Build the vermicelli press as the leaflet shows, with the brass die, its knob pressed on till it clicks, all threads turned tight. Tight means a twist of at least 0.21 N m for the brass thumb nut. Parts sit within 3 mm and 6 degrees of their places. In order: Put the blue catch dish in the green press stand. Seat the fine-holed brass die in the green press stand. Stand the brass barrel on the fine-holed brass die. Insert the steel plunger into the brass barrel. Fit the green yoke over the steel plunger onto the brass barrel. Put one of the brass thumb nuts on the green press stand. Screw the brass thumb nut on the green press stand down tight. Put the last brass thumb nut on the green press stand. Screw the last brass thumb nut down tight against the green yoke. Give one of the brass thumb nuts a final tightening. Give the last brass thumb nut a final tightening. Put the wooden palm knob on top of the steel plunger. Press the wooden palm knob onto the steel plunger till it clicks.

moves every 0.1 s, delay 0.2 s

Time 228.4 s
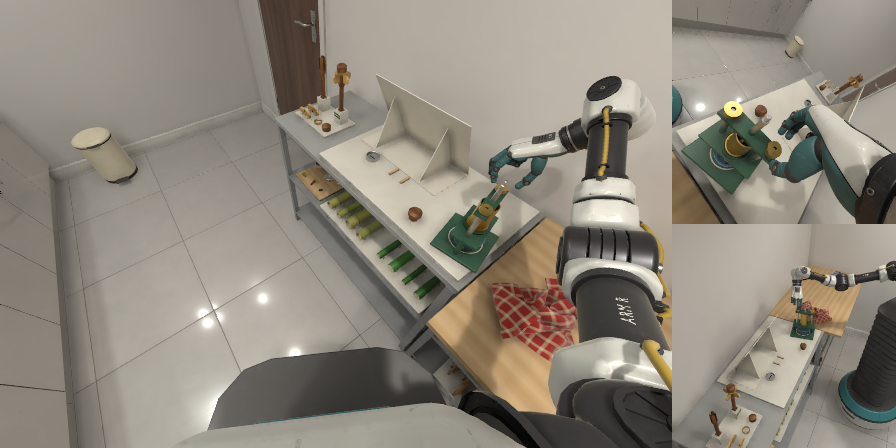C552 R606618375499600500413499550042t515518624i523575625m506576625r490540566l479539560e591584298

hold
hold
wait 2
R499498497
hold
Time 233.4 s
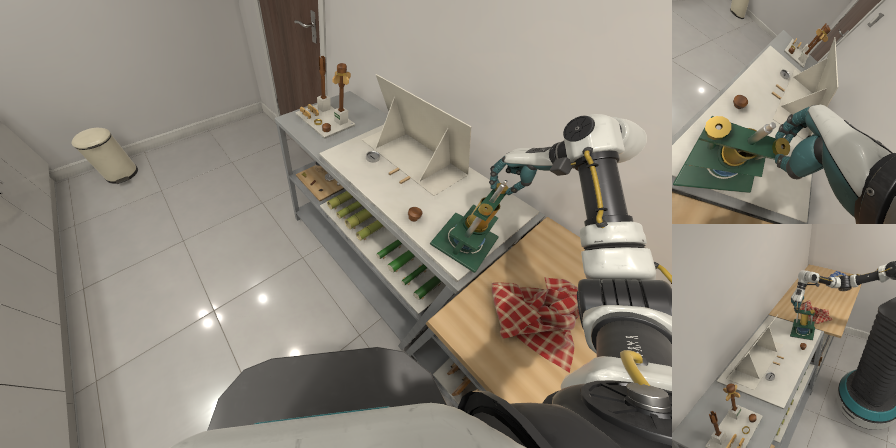C552 R606623375500600500446500584020t510530623i525563625m507566625r490543556l478542551e598594282

hold
Rt518535483
hold
Rt515527489i497486495m498485493
Rt505510498i499495499m499495498
Rt499499500i500501500m500501500
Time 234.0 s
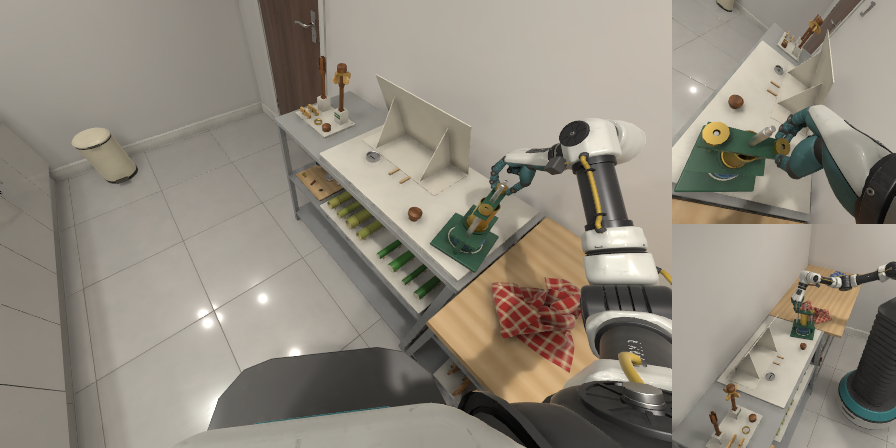C552 R606623374499600500453500588021t511530623i525563625m507567625r490543556l478542551e598595280

Rt500497500i500503500m501503500
Rt500495500i499505500m501504500
Rt503482500i500517500m500516500r500498503l501498502
Rt504479500i500525499m499519500r500499503l500499503
R499498499t504484500i499518499m499513499r500498507l501498506
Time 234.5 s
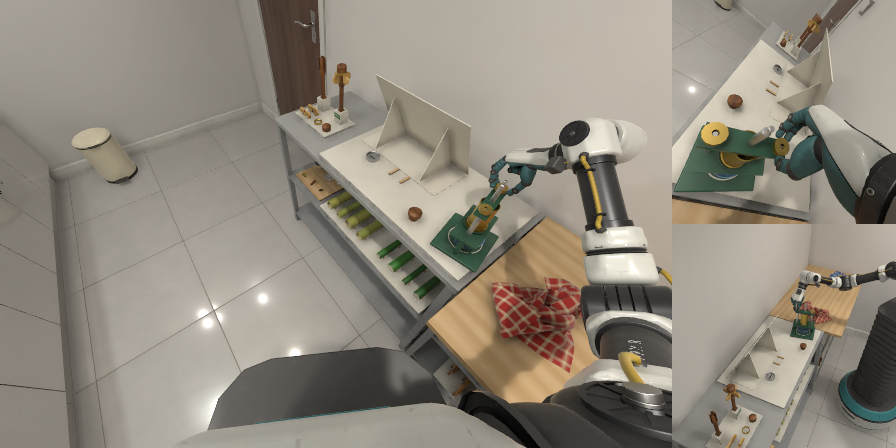C552 R606623375500600500454500589029t510526624i525568625m508571625r490543556l478542551e598595280

Ri498506500m499504500r500499504l500499504
hold
Rr500500502l500500502
hold
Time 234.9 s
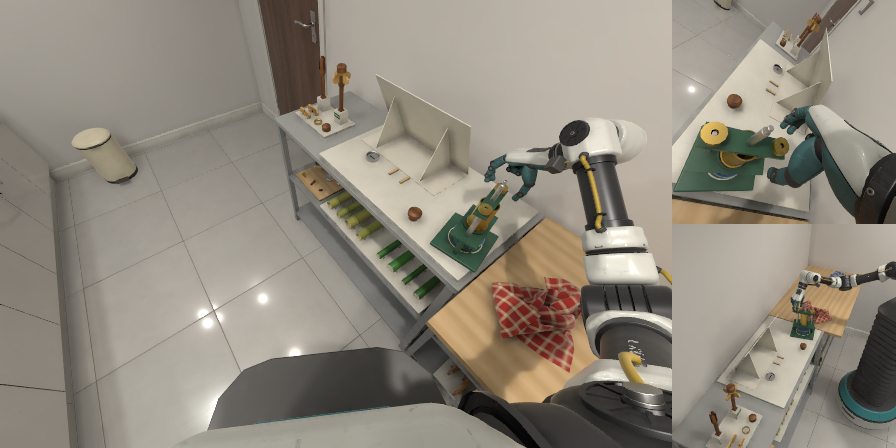C552 R606623375500600500454500589065t514507624i524588625m507587625r490541562l478539557e598595280

Ri500499500r500500502
Rt501501501r500500502l501500501
R499496499l501500501
R499489499
R498480500r500499501l500500501
R492473508500503499500
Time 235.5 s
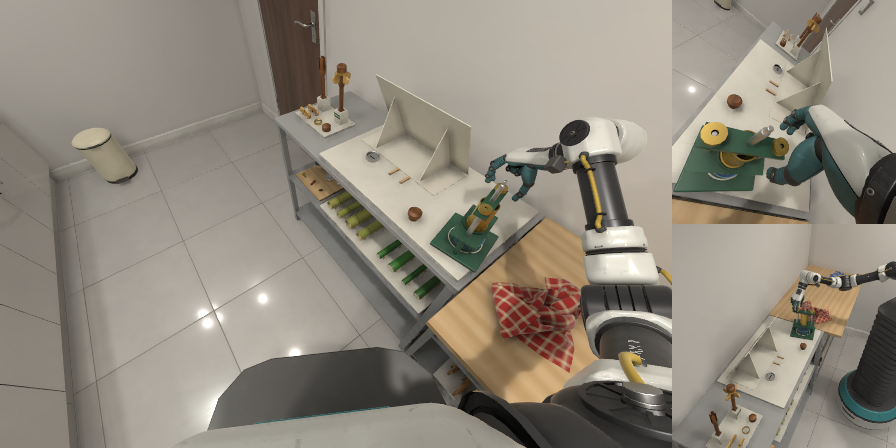C552 R606622375500600500454500589064t515507625i524586626m506586626r490541565l479539559e598595280

R484473518500506500500
R470487528500509500500
R461505530500511500500
R455523525500511499500
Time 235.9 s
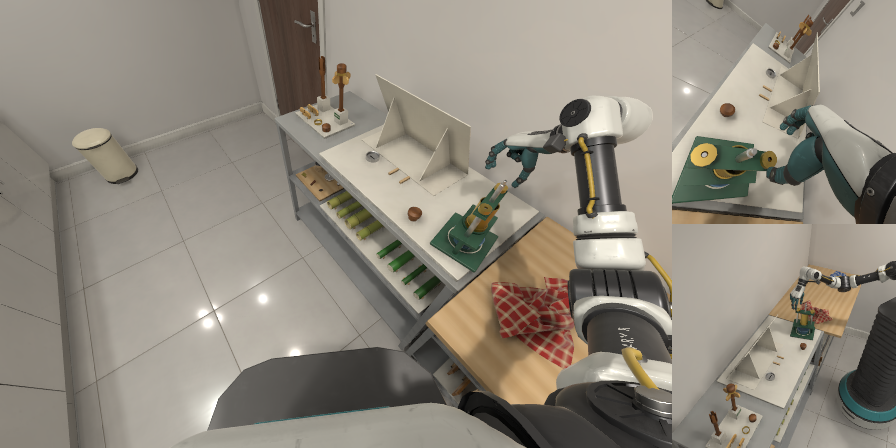C552 R602613380500600500459500591064t515508625i524586626m506586626r490540566l478539560e595594286

R456533515500510499500
R458540505500508500500
R461542498501507500500
R462545495501506500500
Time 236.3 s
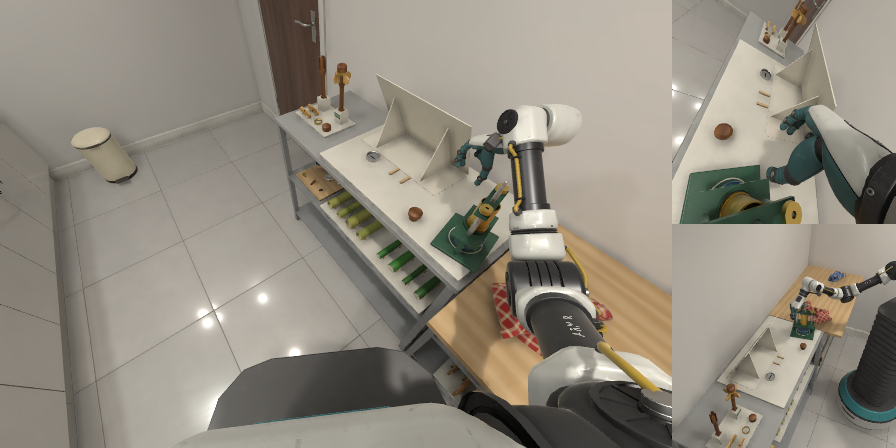C552 R586623389500600499473501596064t515508625i524586626m506586626r490540566l478539560e579602294

R463546495500506500500
R465543498500506500500
R467540500500507499500
R475528502500506499500
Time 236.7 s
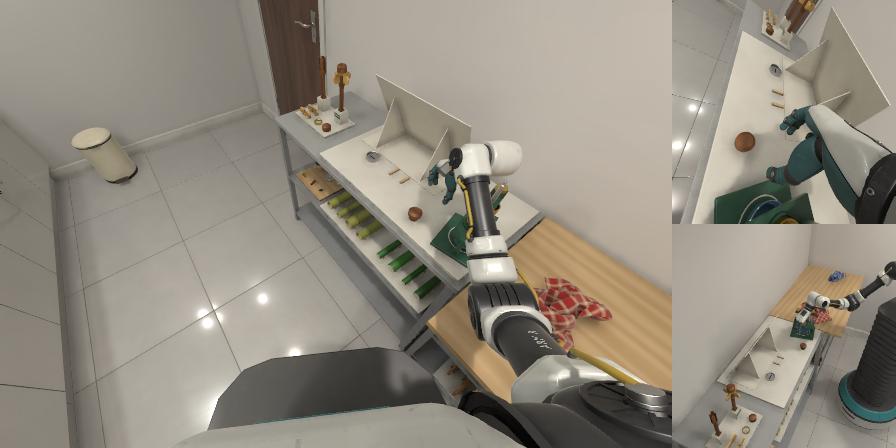C552 R571642388500600500481500598064t515508625i524586626m506586626r490540566l478539560e566614290

R483518502500504500500
R492507502
R497502500
hold
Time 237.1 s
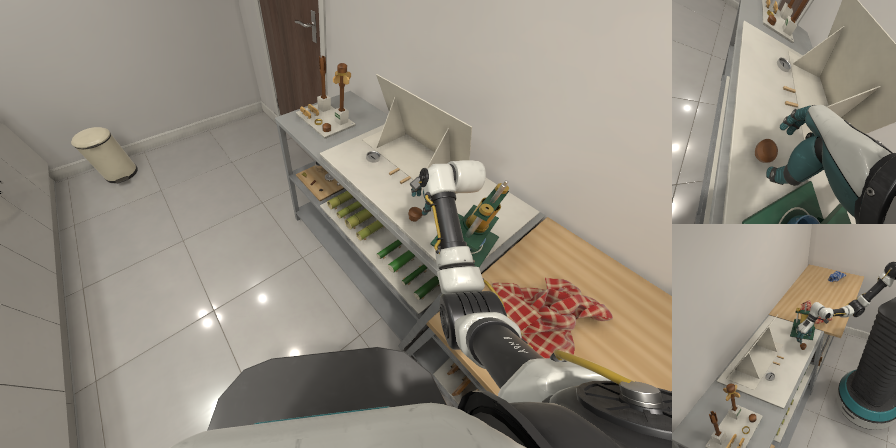C552 R562653389500600500488500599064t515508625i524586626m506586626r490540566l478539560e555619288

hold
hold
R499506499
R500514500
R500522500
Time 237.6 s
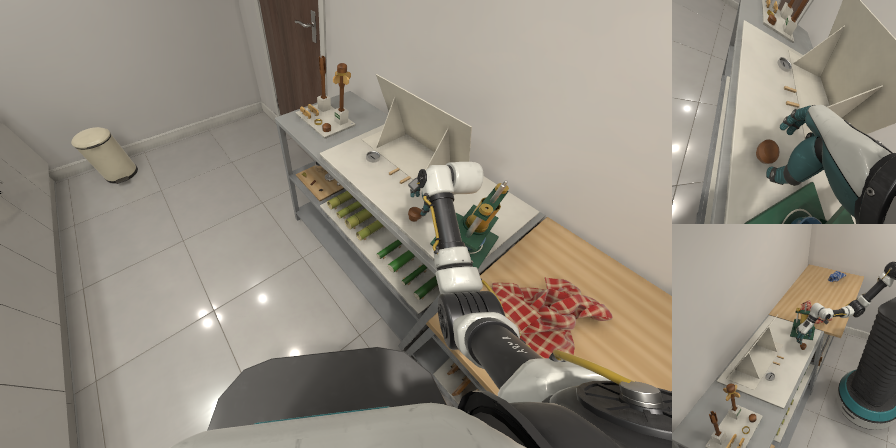C552 R562654389500600500488500599064t515508625i524586626m506586626r490540566l478539560e554619288

R500522500501500499500
R499520499
R499514499
R499506499
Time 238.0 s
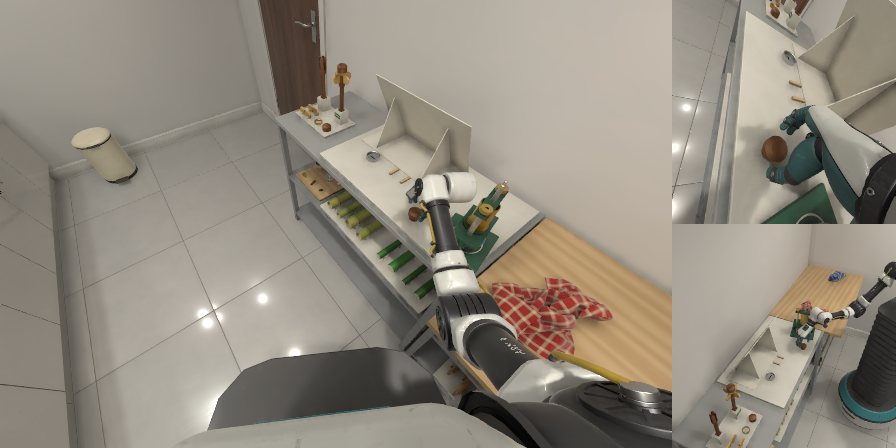C552 R562663390500600500488500599064t515508625i524586626m506586626r490540566l478539560e553620288

hold
hold
Rt500504500i500495500m500494500
Rt500510500i500489500m500488500
Rt500510500i500488500m500488500
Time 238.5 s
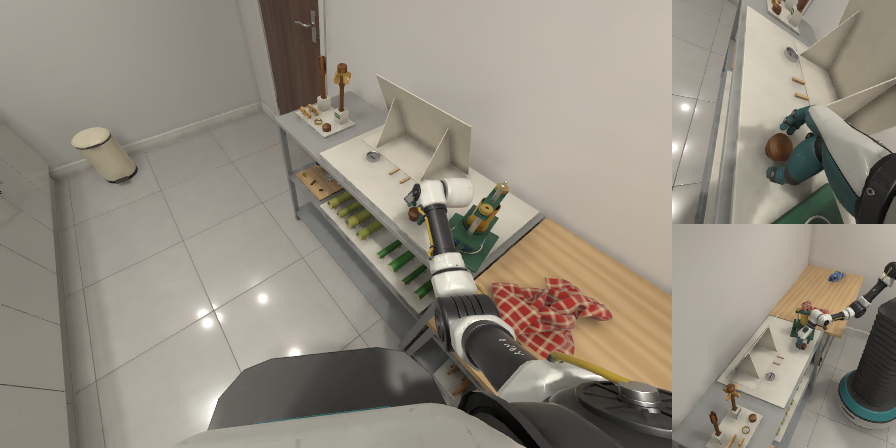C552 R562666390500600500488500599063t515508625i524586626m506586626r490540566l478539560e553620287

Rt500510500i500488500m500488500
Rt500510500i500495500m500494500
Rt500499499i500499499m500499499
Rt501515497i499493498m500493497r500501499l501500499
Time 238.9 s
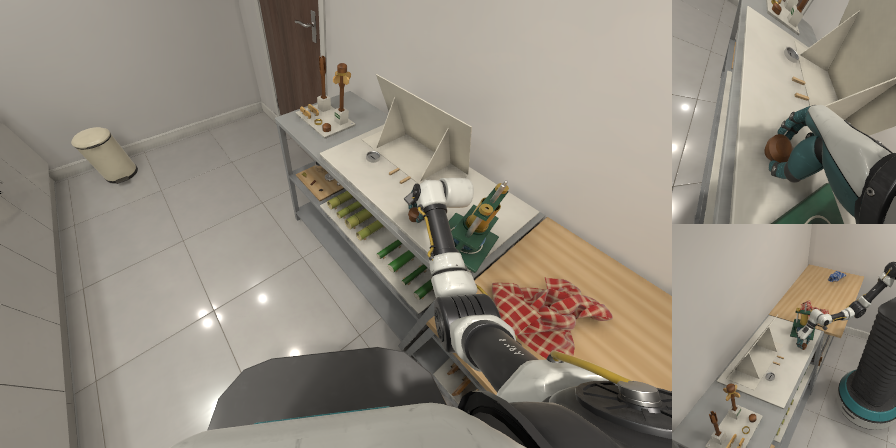C552 R562666390500600500488500599041t515517625i524573626m506573626r490540566l478539560e553620287

Rt502530491i498484496m499485494r500500497l501500497
R499497499t504542485i498479494m499480492
R499491499t504540486r500500497
R500483498t504541485i498478494m500478492r500500497l501500498
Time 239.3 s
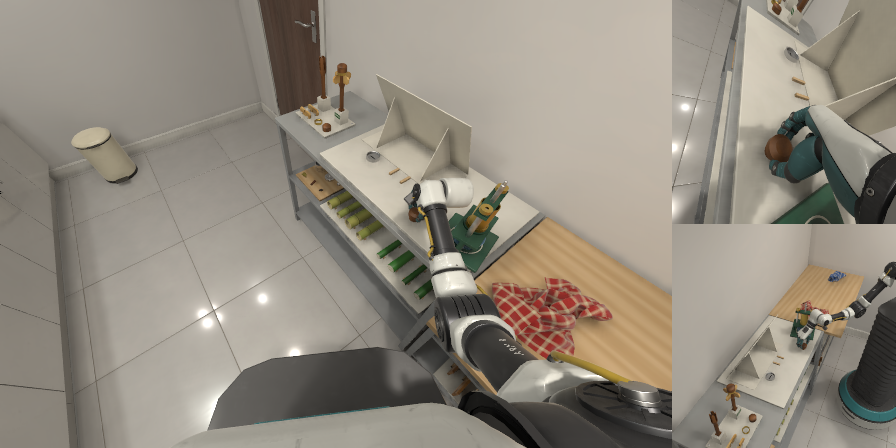C552 R562666390500600500488500599038t515519624i524572625m506572625r490540564l479539558e553620287

R503471496500496500500l501500498
R507461494500491500500i497478494r500500497l500500498
R514452490500489500500t503538487i497480495m499480493r500500497l500500498
R518447487500489500500t503535488i497482495m499482493l500500498
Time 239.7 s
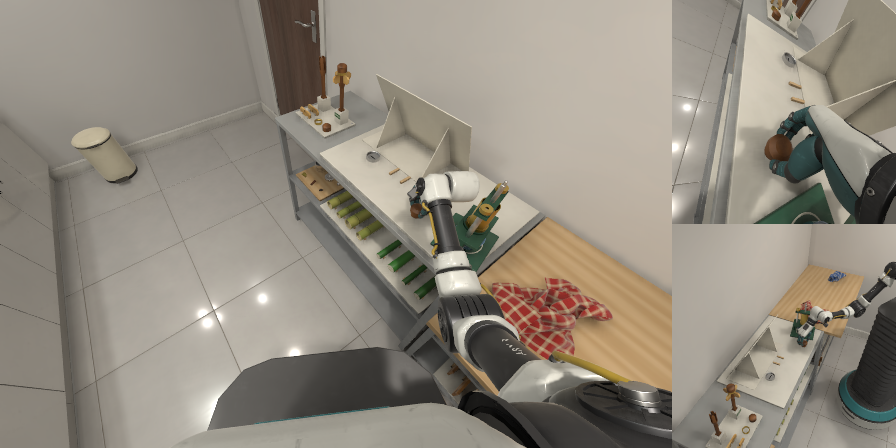C552 R563658389500600500485500599037t515519624i525571625m507571625r490540561l479539555e554620287

R520446485500491500500t503532490i497484496m499484494r500501497l500501498
R521445485500491500500t503529492i497485496m499485495l500501498
R522446485499492501500t502527493i497486497m499486496
R522446485499492501500t502526493i498487497m499487496r500501499l500501499
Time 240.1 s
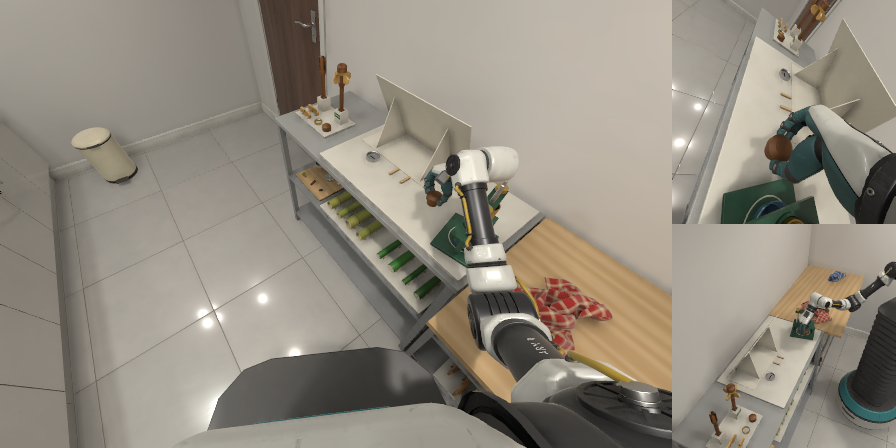C552 R570638384501600501471500596038t515519624i524571625m507571625r490540558l479540553e566616287

R522447485500493500500l500501499
R523447484500493500500t502525494r499502499
R524448483500492500500t502527493i498485496m500486495
R527450481500491500500t502530492i498484496m500485495
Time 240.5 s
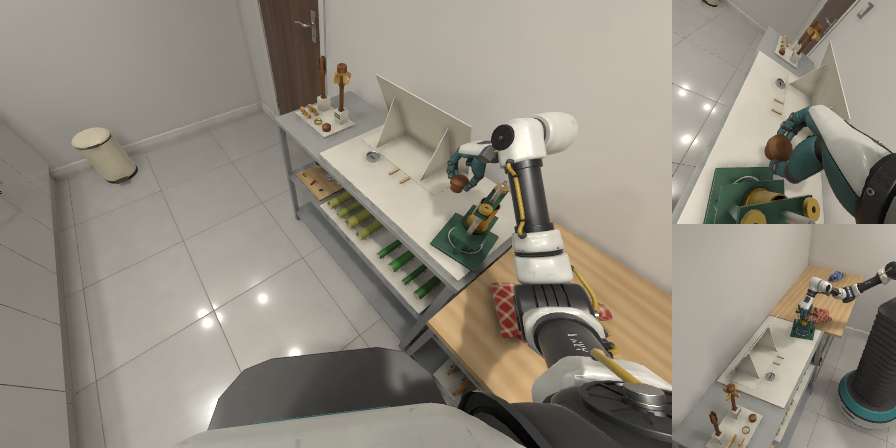C552 R579617378501600501461500592038t516519624i524572626m506572626r490541557l478541551e582607287

R530459478500489500500t502531491
R532471476499487500500t503532490m500484494
R526485480499489501500
R518494485500492501500
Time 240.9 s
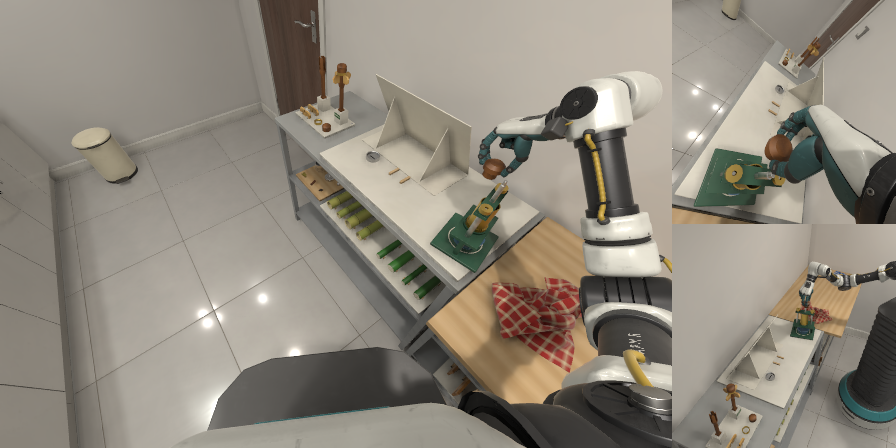C552 R591600370501600501449500586038t515519624i524572625m506571626r490542556l478542551e598593283

R507499492
hold
hold
R499499500t502531491
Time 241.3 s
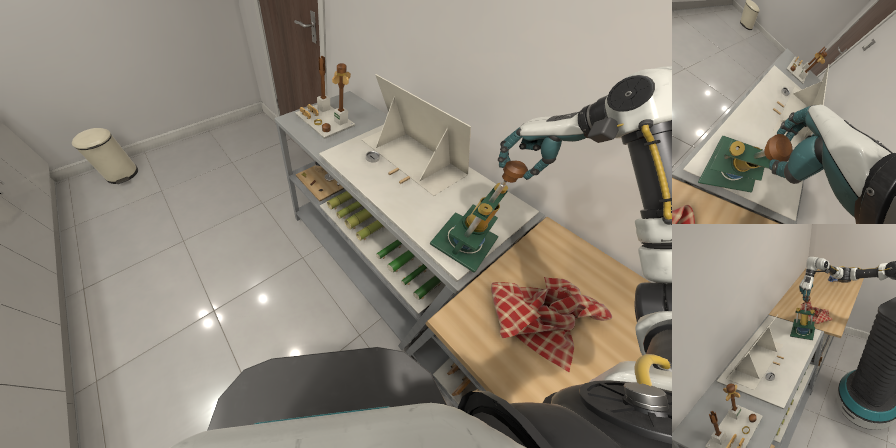C552 R597598366500600500440500580038t516519624i524572626m506571626r490542556l478542551e607584276

hold
R500501500
R499505501t502530492m500485495
R499508501
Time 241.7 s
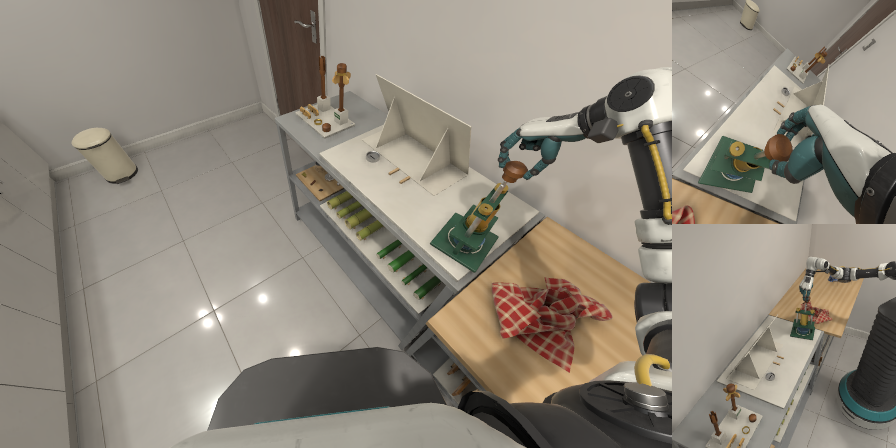C552 R597598366500600500441500580038t516519624i524572625m506571626r490542556l478542551e607584276

R499508501
R499507500t502529492i498485496
R499508499
R499506499
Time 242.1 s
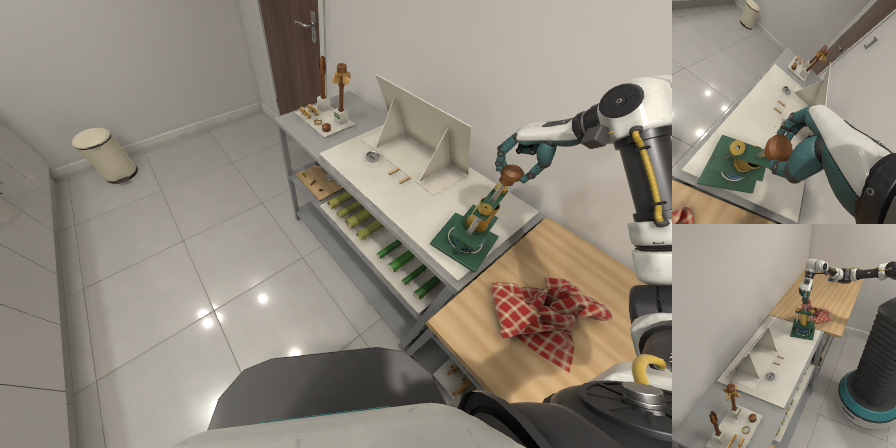C552 R598602366500600500441500580038t516518624i524571625m507571626r490542556l478542551e606586276

R499502499
Rt502531491i498484496
hold
hold
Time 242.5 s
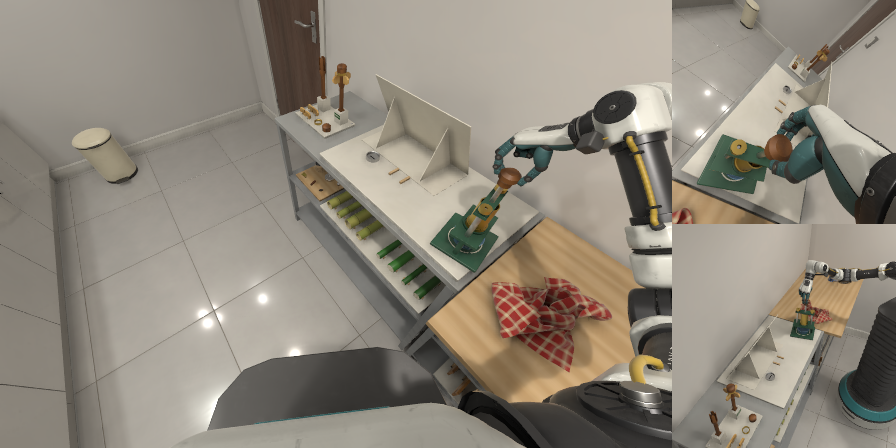C552 R598604367500600501441500580038t516519624i524571625m507571626r490542556l478542551e606586276

R499502499
R499504499
R499507499
R499511500
R499513500
R499515500m499484494
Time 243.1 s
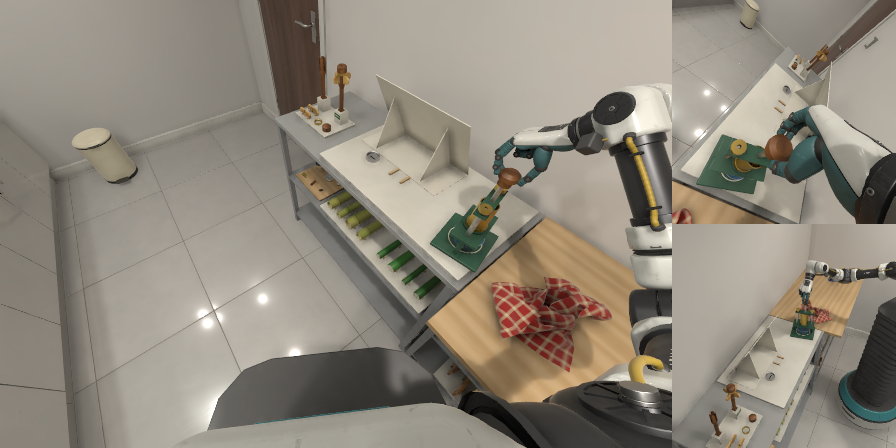C552 R598604367500600501441499580038t515519624i524571625m507571625r490542556l478542551e607586275

R500514500t503533490m499484494
Rt503534489i497483495m499483494
R500506500t504535489
R500503500t504537488i497482495m500482494
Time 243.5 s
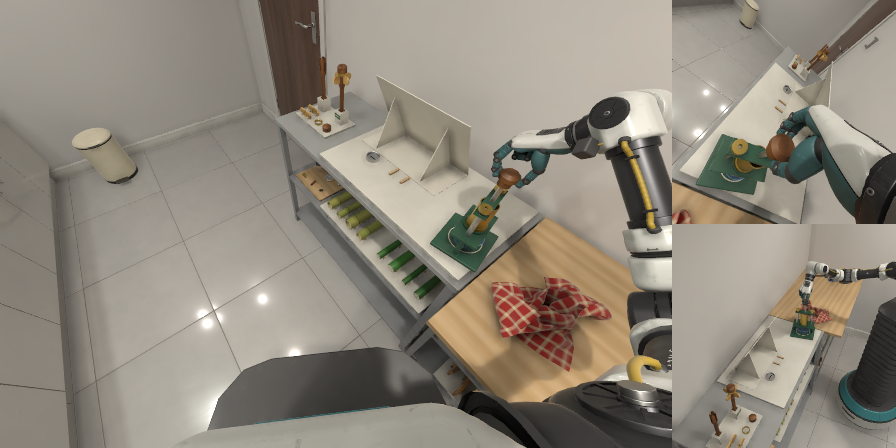C552 R598606367500600502441499580037t514518624i525571625m506571624r490542556l478542551e607587275

R500500500
R499497500
R499497499
hold
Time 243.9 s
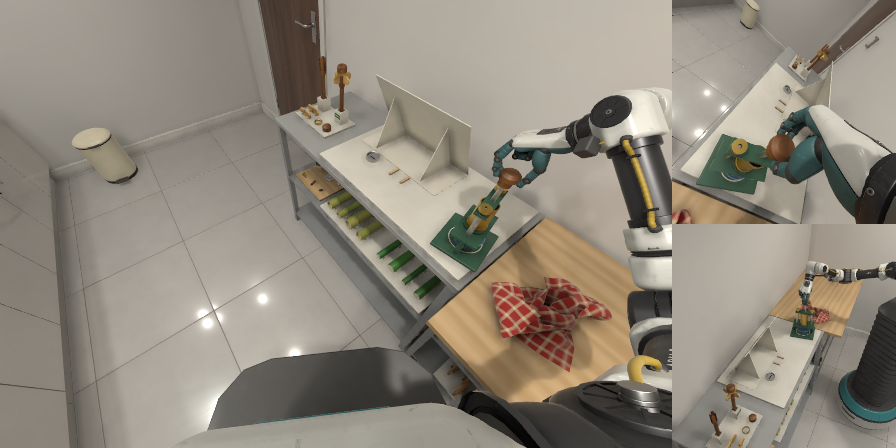C552 R598605367500600501441499580037t514518624i524571625m506571625r490542556l478542551e607587275

Rt504535489i497483495m500483494
Rt504534490i498484496
hold
Rt502517497i499492499m500492498
Rt499500500i499500500m499500500
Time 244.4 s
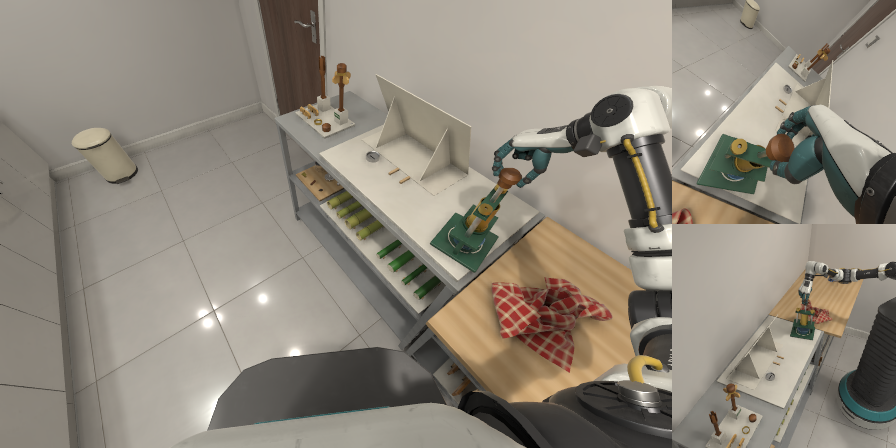C552 R597605366500600500441500580038t514518624i525571625m506571625r490542556l478542551e606587275

R499497499500499500500t500498500i499502500m500502500
Rt500496500i499504500m500504500
R499498499500500500500t500491500i500510500m500510500r500499502l500499501
Rt500488499i499515499m500515500r501497503l501497503
Rt500493500i500511500m500511500r500498506l501498505
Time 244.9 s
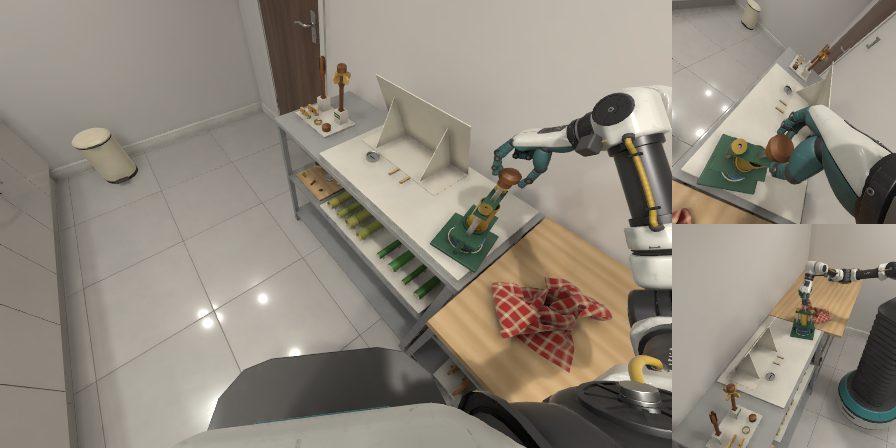C552 R598605366500600500440500580045t514515624i524574626m506574625r490542556l478542551e606587275

Rt501498500m500505500r500499504
Rr500500503
Ri500499500r500500502l500500502
Rr500500502
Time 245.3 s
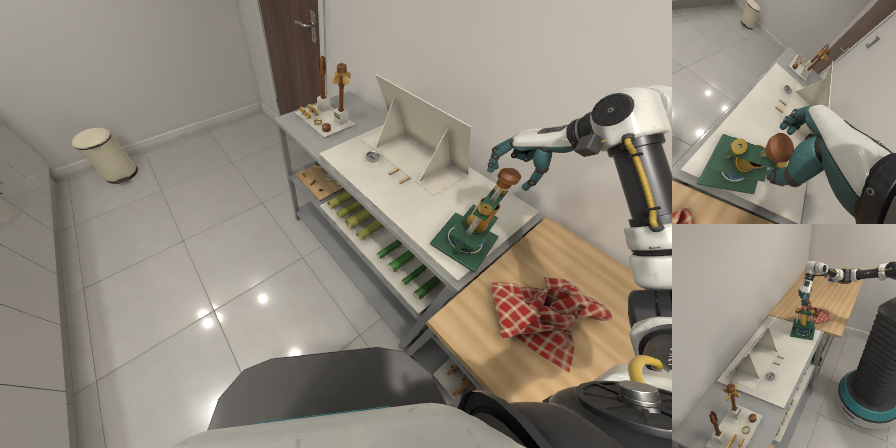C552 R598605366500600500440500580065t515507624i524587626m506587625r490540562l479539556e606587275

Rr500500502l500500502
Rr500500502
Rr500500502l501500502
Rr500500502
R498497499
R499495499
R499491499
R499485499
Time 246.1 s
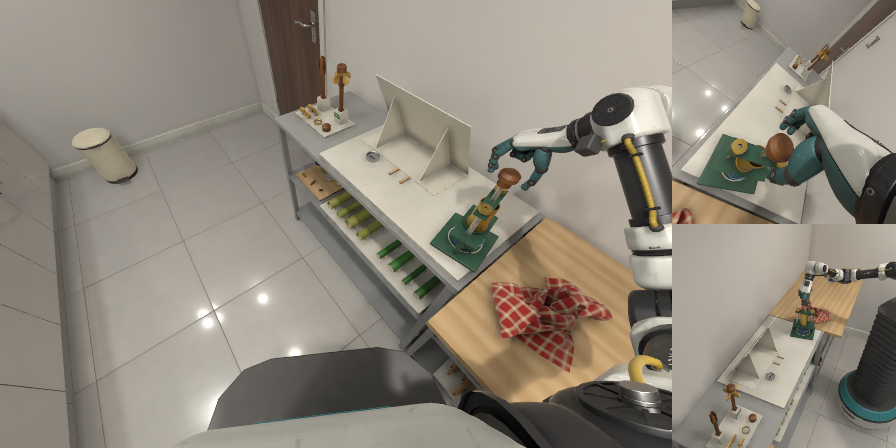C552 R597605366500600500440500580065t515507624i524586625m506587625r490540566l479539559e606587275

R498480499
R498480499
R499484500
R499489500
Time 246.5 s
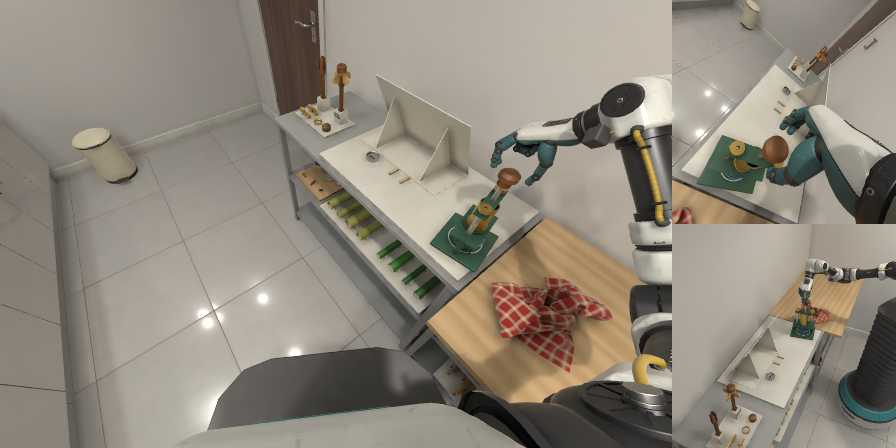C552 R597600366500600500440500580065t515507624i524586625m506587625r490540566l479539559e606585276

hold
hold
hold
hold
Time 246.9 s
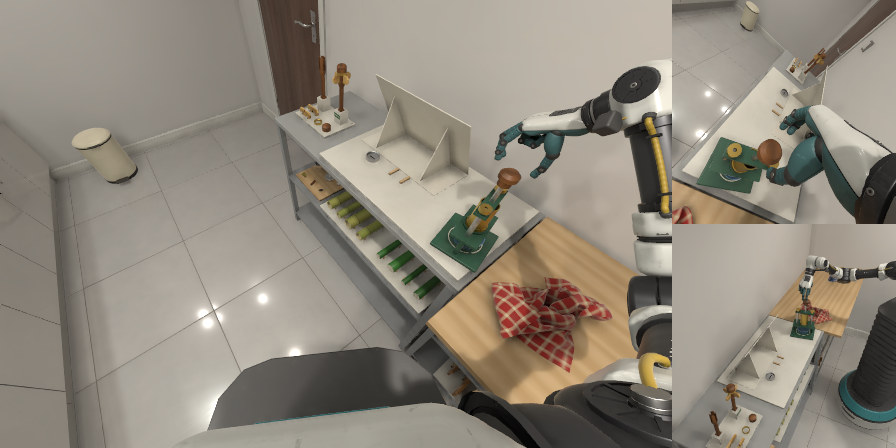C552 R597596367500600500440500580065t515507624i524586625m506587625r490540566l479539559e606584278

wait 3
Rt504503501i500504500
Rt529518499i500516498m500511501r500500505l500500501
Rt551542487i502539487m500530499r498509535l500500514
Rt551564469i502546478m499552488r493551554l492520540
Rt522573455i502535479m498552478r492596531l483562538
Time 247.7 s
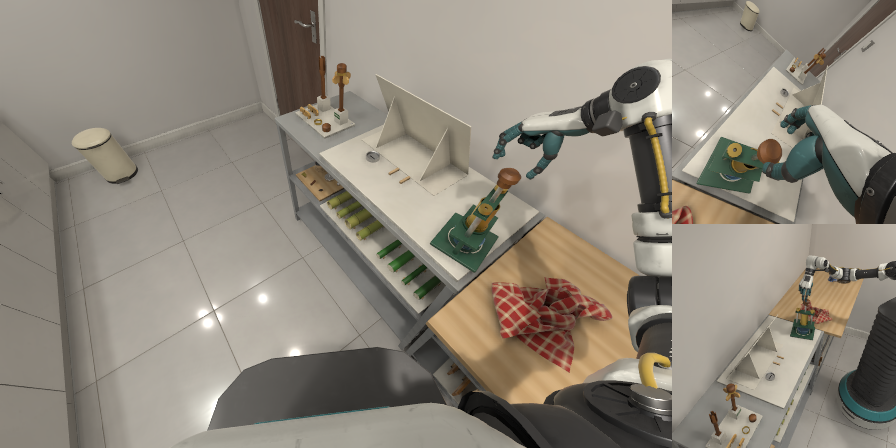C552 R597596366500600500440500580064t532516625i524596625m506592626r490540569l479539560e606584278

Rt492560461i501517486m498536478r493595497l478578514
Rt483535476i500507493m499514489r499558477l486561490
Rt489512493i499500500m500502498
Rt497494506i493478517m499482513r501496503l500505495
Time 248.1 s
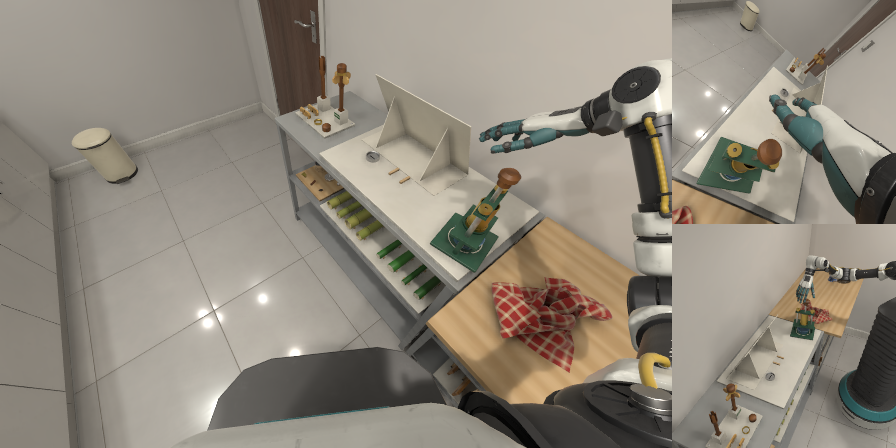C552 R597596366500600500440500580033t567596578i527638602m504650605r482635607l460605600e606584278

Rt493479513i490445528m499429519r502456521l503481511
Rt483465512i493419521m501400487r505411505l512439509
Rt470456502i498430507m503417459r507410466l517425480
Rt470462493i500459497m502461455r506442450l514444462
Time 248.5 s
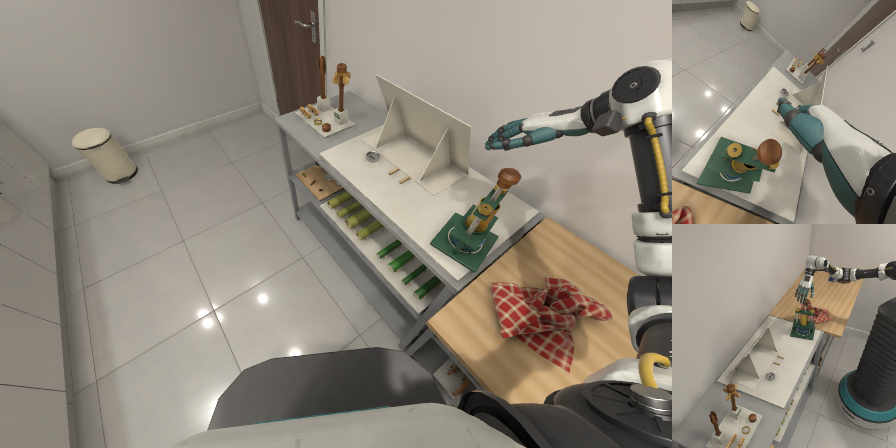C552 R597596367500600500440500580001t555589586i518605624m503606625r483617616l461607598e606584278

Rt480475495i500486497l509479462
Rt489488498i500496499m500498493l504498482
Rt496498497i500498500m500500495r500500494l501500493
R499501500t499499497i500497499r500501495
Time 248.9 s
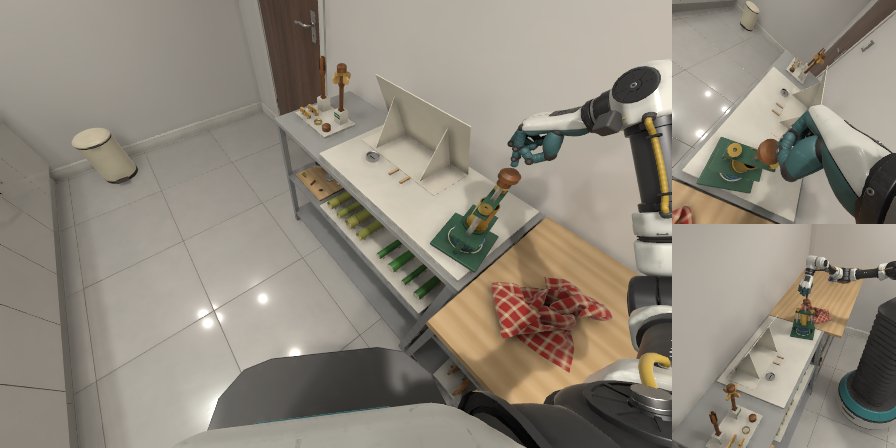C552 R597596366500600500440500580000t524546583i517551625m506544578r490540571l477539564e606584278

R500505500t499499498
R501508500t499499498
R501508499t499500499
R500507499i500501500
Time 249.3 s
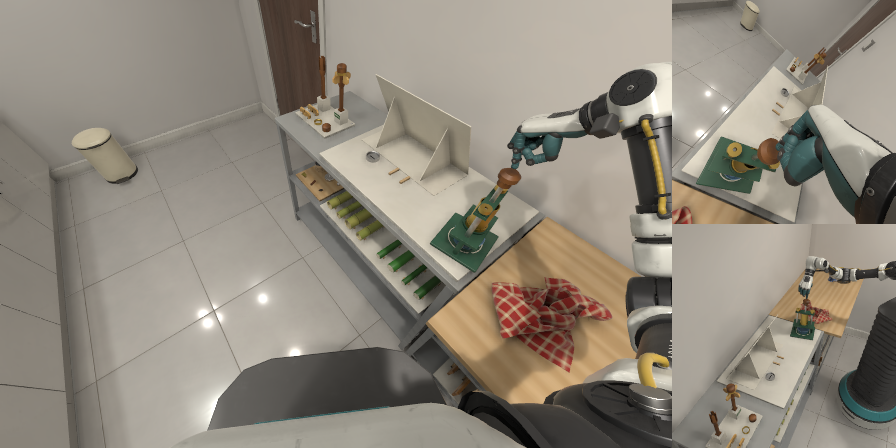C552 R598597367500600500440500580000t522544581i517547624m506544574r490540566l478539560e606585278

R499507499
R499509499499500499500i500502501
R499512499i500502501
R499515499i499503501
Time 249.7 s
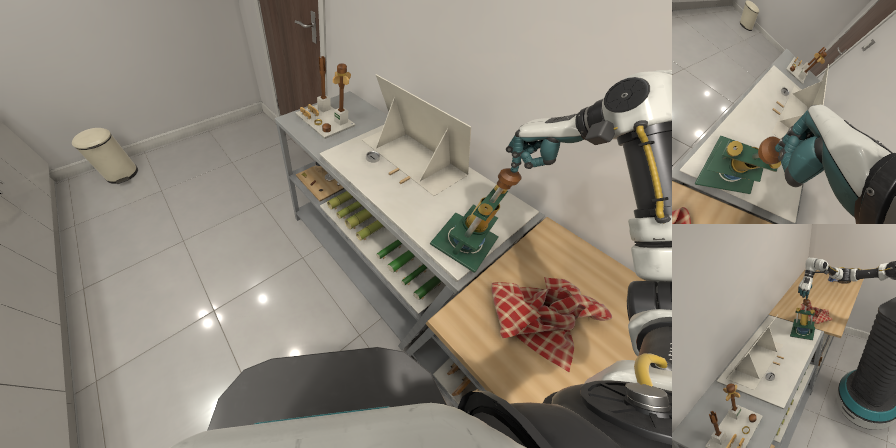C552 R598599367500600501440499580000t521544580i518545623m506544574r490540566l478539560e606585278

R500518499
R500520498
hold
hold
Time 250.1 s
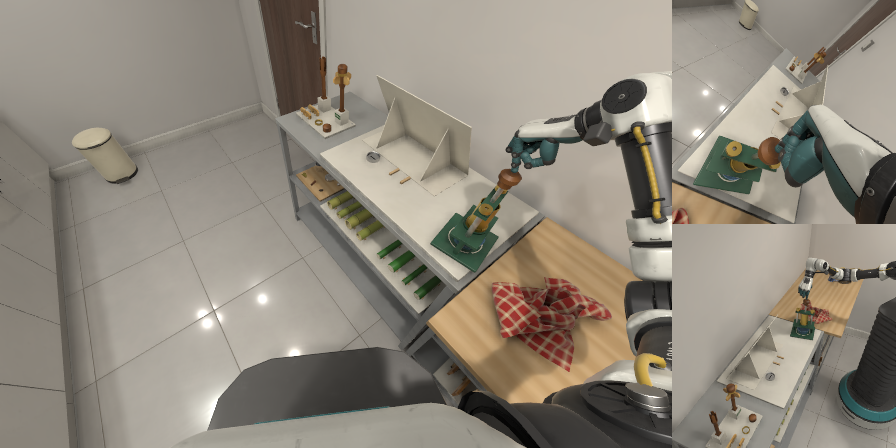C552 R599600368501600502441499580000t521543580i518543623m506544574r490540566l478539560e607586278

Ri499505502
Ri499506502
R500518498
R500512499i498509503
R500504499498500500500
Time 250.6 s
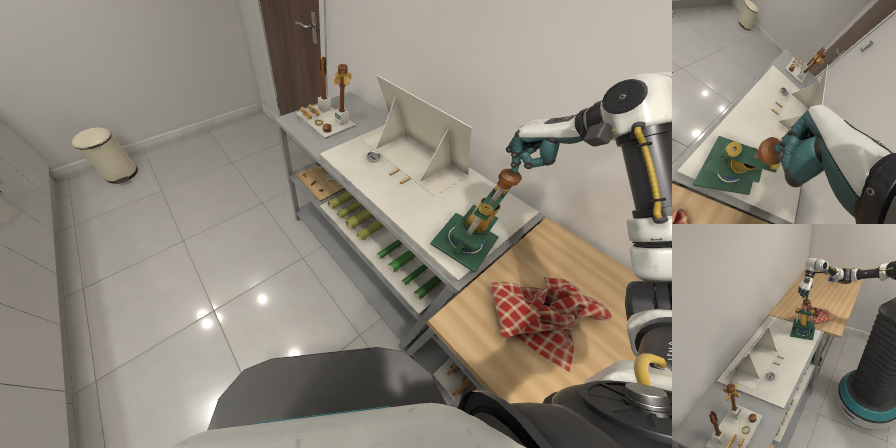C552 R599599368500600502441498580000t521544580i518544623m506544574r490540566l478539560e607586278

R499493499500500500500
R496482497i499508502
R488470488501500499500
R480463478i500498499
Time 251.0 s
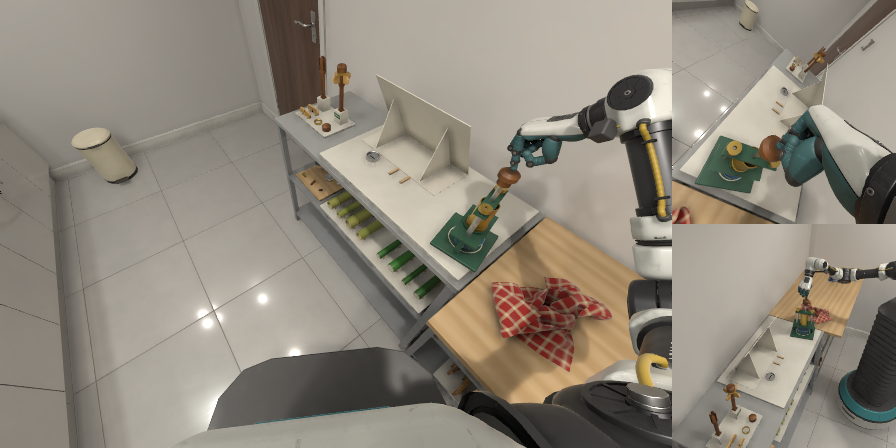C552 R598598367500600501441499580000t521544580i517551626m506544574r490540566l478539560e606585278

R477463472i500498499
R478466472i500499500
R483475477
R488483485
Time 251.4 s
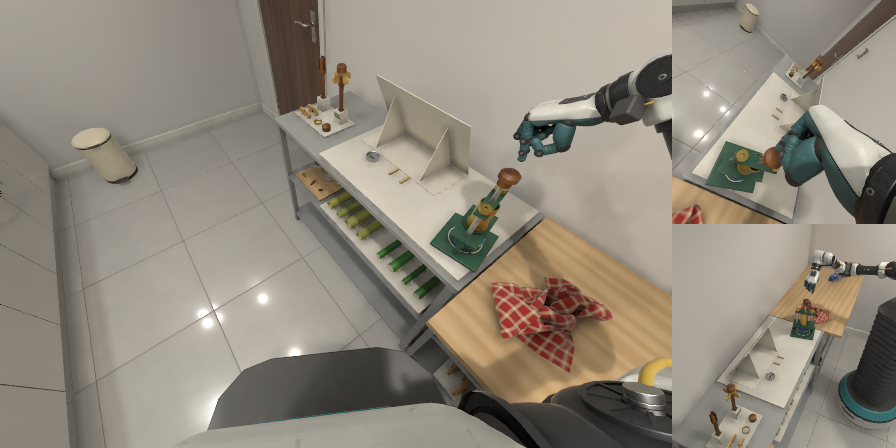C552 R591585359501600502441499580000t521544580i517546624m506544574r490540566l478539560e612576272

R493491493
hold
hold
hold
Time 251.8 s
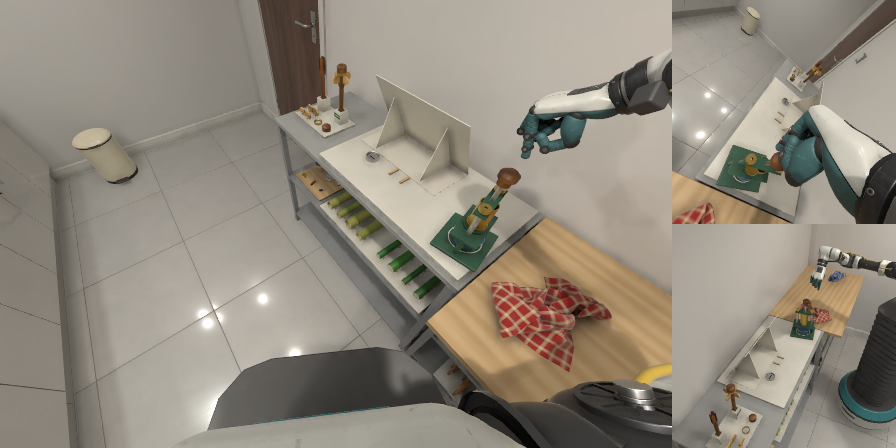C552 R587579354501600502441499580000t521544580i517547624m506544574r490540566l478539560e618564264

hold
hold
R499498501
hold
hold
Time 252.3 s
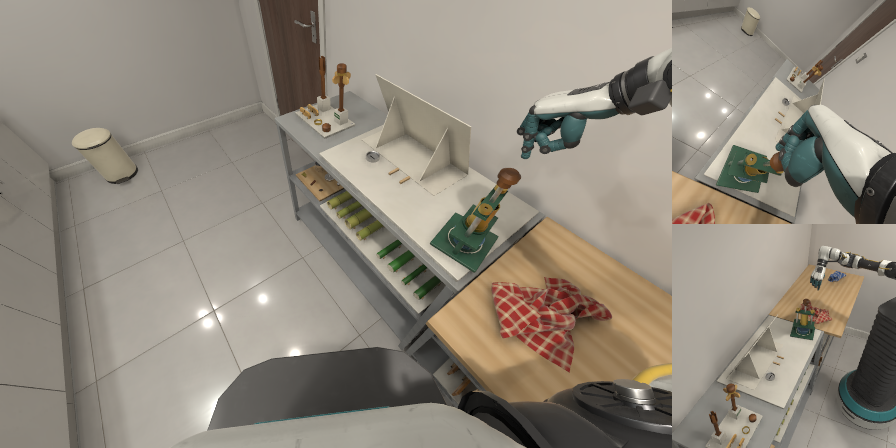C552 R587579354501600502441499580000t521544580i517547624m506544574r490540566l478539560e618563263

R499499501
hold
hold
Rt500500502i500504501m500500501
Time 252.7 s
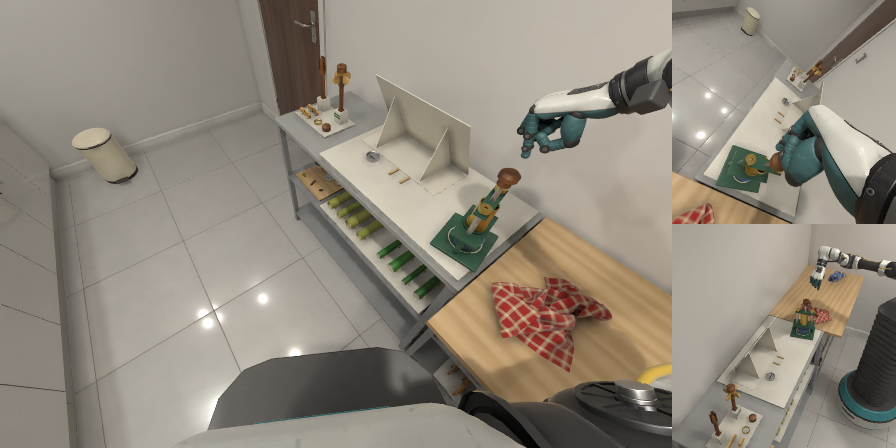C552 R587579354501600502441499580000t521544580i517547624m506544574r490540566l478539560e617565264

Rt499498518i499518504m500500512r500499505l500500501
Rt497481538i498536504m499509532r499501525l501498514
Rt495458541i503551500m498538546r498527550l499510538
Rt495448525i504539498m498560537r497554550l494542546
Ri502524496m499553518r498564529l493562529
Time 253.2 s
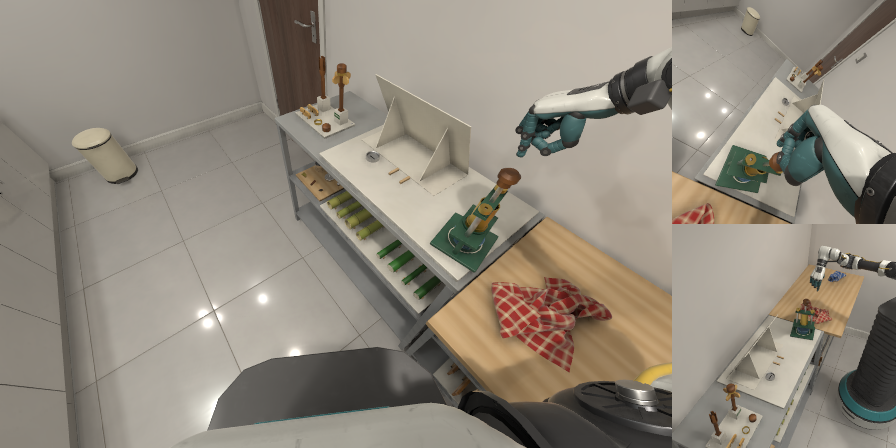C552 R587579354501600502441499580000t520542598i516562628m506544588r490538574l478538563e617565264

Ri502514497m500526503r500538507l495554505
Rt500492499m500510500r500517498l500525495
Ri502506498r500507499l501509496
Rr500506499
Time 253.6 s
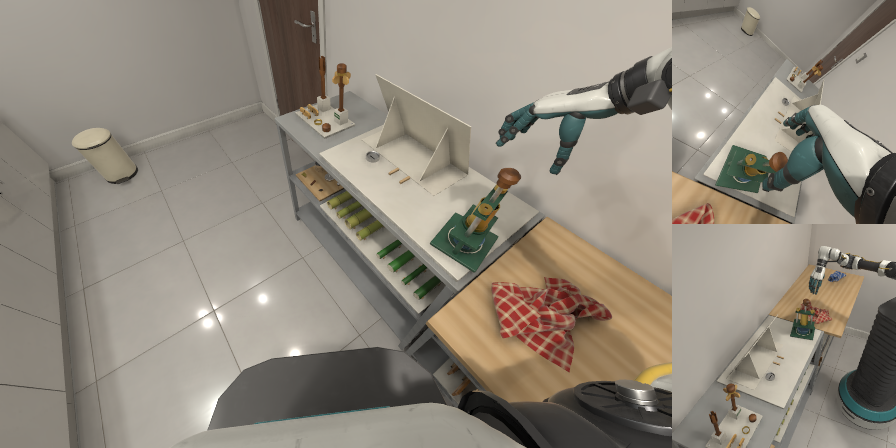C552 R587579354501600502441499580095t515491624i519600626m504603625r487600623l471593607e617565264

Rl500503499
Rl500503499
hold
hold
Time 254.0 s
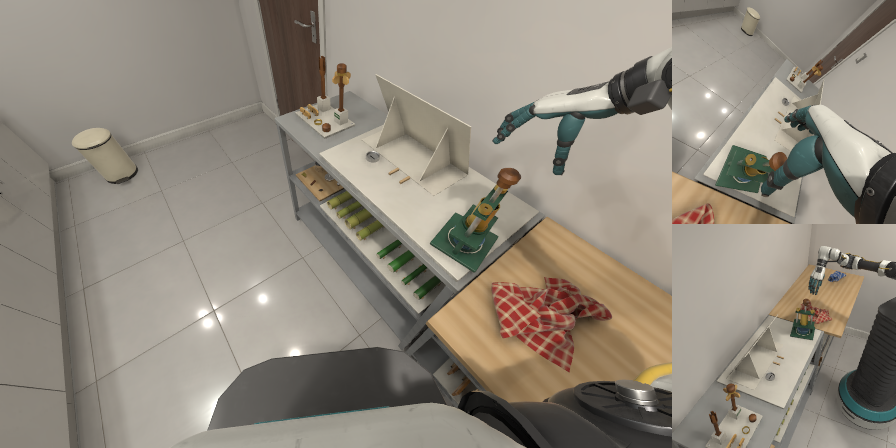C552 R587579354501600502441499580096t515488623i521606624m504606626r488607622l472602603e617565264

hold
hold
hold
hold
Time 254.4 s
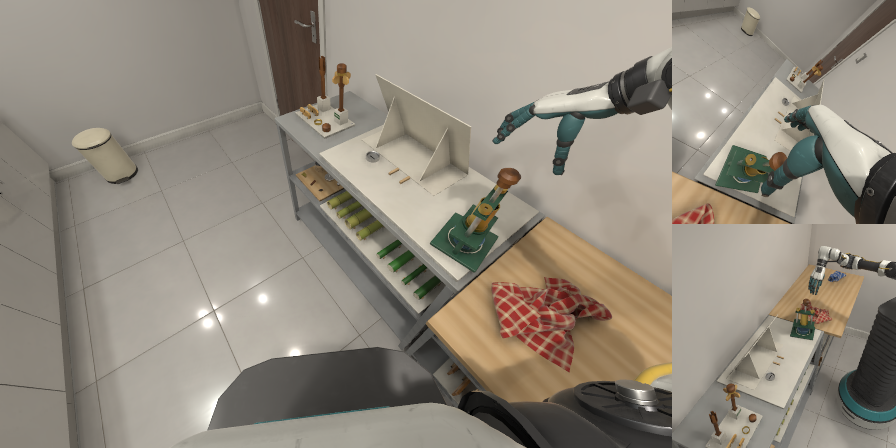C552 R587579354501600502441499580096t515488623i521606624m504606626r488607621l472604602e617565264

hold
hold
hold
hold
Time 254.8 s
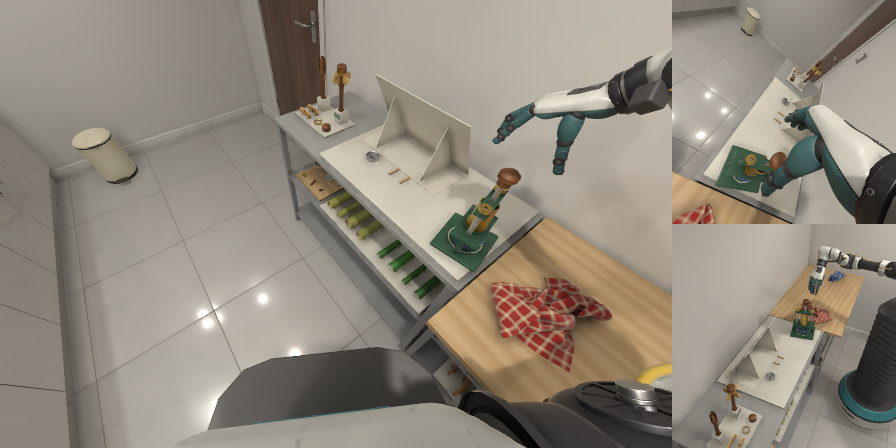C552 R587579354501600502441499580096t515488623i521606624m504606626r488607621l472604602e617565264

done
